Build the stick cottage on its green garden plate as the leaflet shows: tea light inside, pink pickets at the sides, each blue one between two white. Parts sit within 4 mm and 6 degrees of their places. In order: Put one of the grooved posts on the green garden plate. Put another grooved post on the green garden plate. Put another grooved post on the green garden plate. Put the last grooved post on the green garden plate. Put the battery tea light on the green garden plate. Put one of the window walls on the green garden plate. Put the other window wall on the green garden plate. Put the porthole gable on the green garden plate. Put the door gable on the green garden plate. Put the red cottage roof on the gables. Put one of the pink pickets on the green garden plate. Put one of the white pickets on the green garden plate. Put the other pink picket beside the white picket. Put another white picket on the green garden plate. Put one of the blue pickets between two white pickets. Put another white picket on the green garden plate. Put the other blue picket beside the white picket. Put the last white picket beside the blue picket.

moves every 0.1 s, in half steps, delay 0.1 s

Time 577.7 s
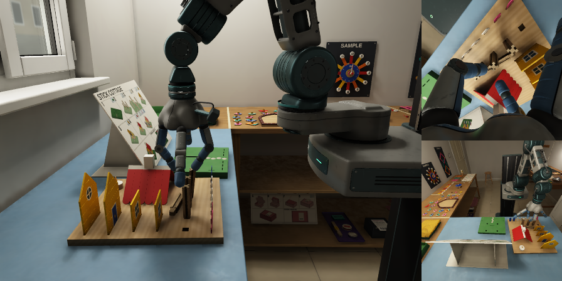C517 R482560415500600502400500499028t500476657i624500638m500523658r376500638e532444423

hold
hold
hold
hold
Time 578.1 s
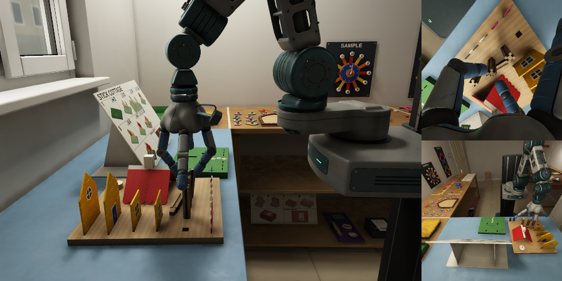C517 R483561414500600500400500499028t500476657i624500638m500523658r376500638e532444423

R500512500
R500524500
R499530501
R499526501
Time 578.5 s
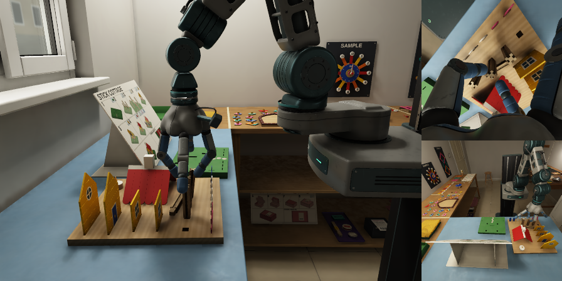C517 R482563414500600500400500499028t500476657i624500638m500523658r376500638e530445423

R500516500
hold
hold
Rt500505500m500494500
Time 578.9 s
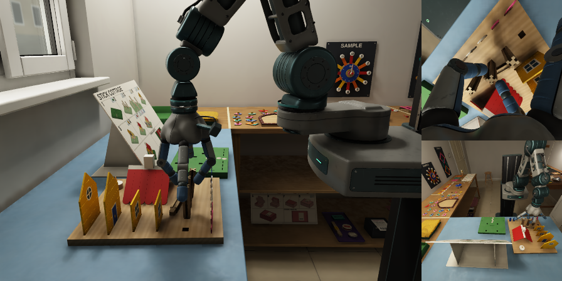C517 R482567414500600500400500499028t500476657i624500638m500523658r376500638e527446423

hold
Rt500505500m500494500
Rt500505500m500494500
Rt500505500m500494500
